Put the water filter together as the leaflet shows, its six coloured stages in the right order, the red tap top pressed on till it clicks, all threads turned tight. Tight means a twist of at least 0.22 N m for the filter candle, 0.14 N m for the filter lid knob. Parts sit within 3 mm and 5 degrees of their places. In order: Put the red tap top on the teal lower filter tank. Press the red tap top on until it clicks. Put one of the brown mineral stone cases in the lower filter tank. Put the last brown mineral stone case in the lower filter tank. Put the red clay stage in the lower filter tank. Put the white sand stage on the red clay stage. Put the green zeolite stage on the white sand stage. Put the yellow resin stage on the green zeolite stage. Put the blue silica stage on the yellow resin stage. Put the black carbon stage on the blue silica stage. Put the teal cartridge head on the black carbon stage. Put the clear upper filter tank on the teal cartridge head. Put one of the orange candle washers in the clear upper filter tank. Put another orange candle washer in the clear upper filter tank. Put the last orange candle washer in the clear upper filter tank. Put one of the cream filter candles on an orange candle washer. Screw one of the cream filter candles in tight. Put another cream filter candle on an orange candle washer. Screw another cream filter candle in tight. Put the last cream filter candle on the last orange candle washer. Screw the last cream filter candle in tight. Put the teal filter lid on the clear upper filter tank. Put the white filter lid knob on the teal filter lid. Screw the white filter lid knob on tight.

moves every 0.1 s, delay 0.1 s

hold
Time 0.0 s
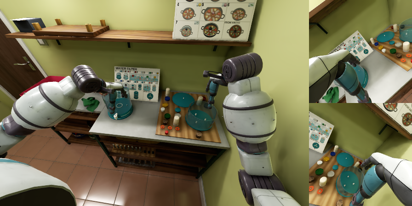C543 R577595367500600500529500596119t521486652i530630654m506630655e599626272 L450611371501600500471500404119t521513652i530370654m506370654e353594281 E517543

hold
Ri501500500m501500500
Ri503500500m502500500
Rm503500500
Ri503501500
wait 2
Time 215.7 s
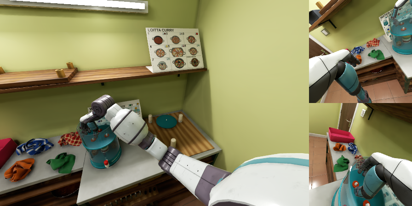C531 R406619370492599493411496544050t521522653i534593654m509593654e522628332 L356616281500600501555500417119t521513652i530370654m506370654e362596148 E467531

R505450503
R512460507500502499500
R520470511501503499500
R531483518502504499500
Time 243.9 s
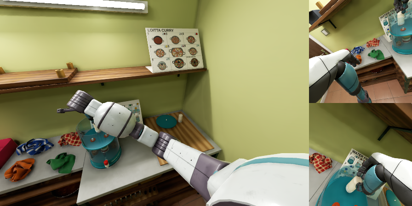C530 R407612389497599512477488597021t520537653i533578655m509578655e515615341 L355616281500600501555500417119t521513652i530370654m506370654e362597148 E467531

R500500501t503503500m500498499
R500493501499497500500
R500492501499478500500i501500499
R502494502500457500500m500501500
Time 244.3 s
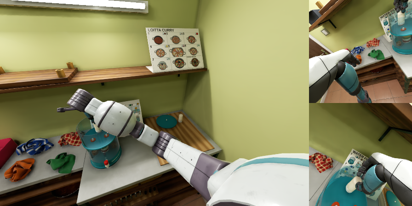C531 R407610388497599510463489592018t523539653i533578655m509576654e519614342 L356616281501600501555500417119t521513652i530370654m506370654e363596148 E467531

R505499502500448501500t499499500e547494516
R505500503499448501500
R503500503499450501500i500500501
R500501503499452501500
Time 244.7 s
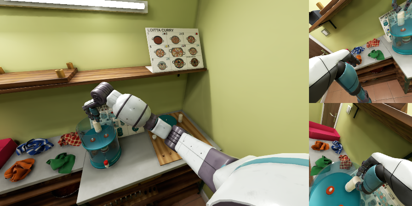C531 R407610389492599506409490541019t522538653i534578654m509578654e533610349 L355616281500600501555500417119t521513652i530370654m506370654e361596148 E467531

R499502503498458502500
R499508502498475502500
R501514501
R501512500
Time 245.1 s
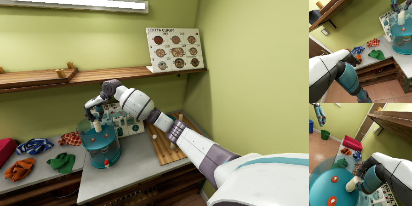C531 R407612390488599502401488503019t522538653i534578655m509578654e535606351 L356616281500600501555500417119t521513652i530370654m506370654e362596148 E467531

R502508499499504499500m500500501
R502508498499520499500
R502509498499537498500i499499499
R502508497499545498500e497520487
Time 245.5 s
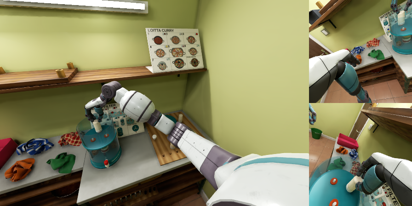C530 R407612389489599504405488530021t522538653i534578655m509580654e536610349 L355616281501600500555500417119t521513652i530370654m506370654e362597148 E467531

R501508497500549499500
R499508497500551499500m500497501
R496508499499555498500m500496501
R495505500499551498500i499498500m500496500
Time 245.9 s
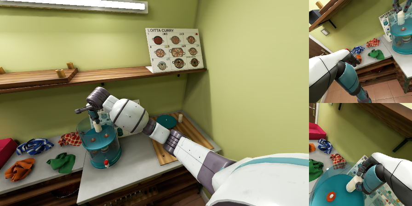C530 R407613389493599509453488587021t521537653i534578654m509579656e524616343 L355616281500600500555500417119t521513652i530370654m506370654e362597149 E467531

R497496500500530498500
R499490501501503498500
R501491502501473499500m500496498e525493513
R504496502500452499500i501500500m500500499
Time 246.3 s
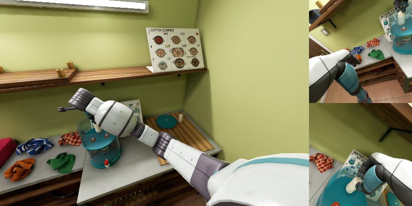C531 R407610388496599510459489591019t521538653i533577654m509576655e521614342 L356616281501600501555500417119t521513652i530370654m506370654e363596148 E467531

R506500502500447500500i501501500m500502500
R504499503499449502500
R501500503499451502500
R499501503499453501500
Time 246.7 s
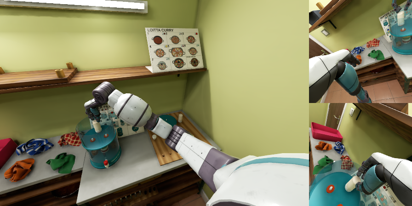C531 R407610389491599506407489536020t521538653i534578654m509578654e534610349 L355616281500600501555500417119t521513652i530370654m506370654e362596148 E467531

R500504503499462501500
R500510502498480501500
R500514500
hold
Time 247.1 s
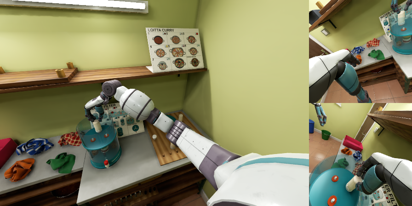C531 R407612390489599502401489502019t521538653i534578654m509578654e534607351 L356616281500600501555500417119t521513652i530370654m506370654e362596148 E467531

R501508499499509499500
R502509498499526499500
R502508497500540499500i500500501
R502508496500546499500m500499501
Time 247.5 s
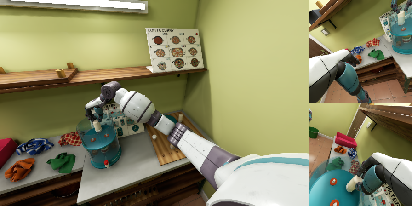C530 R408612390489599505407488535020t521538653i534578654m509580654e536611349 L355616281501600501555500417119t521513652i530370654m506370654e362597148 E467531

R499508496499549499500
R497509498499553498500m500497500
R495509500499556498500
R495504501500545498500m500497500
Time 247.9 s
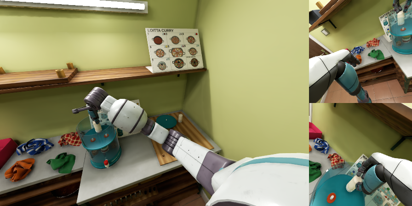C530 R407612389493599510458488590019t521538653i534576655m509578654e522616343 L355616281500600500555500417119t521513652i530370654m506370654e362597149 E467531

R497496500500523498500
R499492501500494498500i499502500m500499500
R502493502500465499500
R505496502500449500500i500500499m500501500
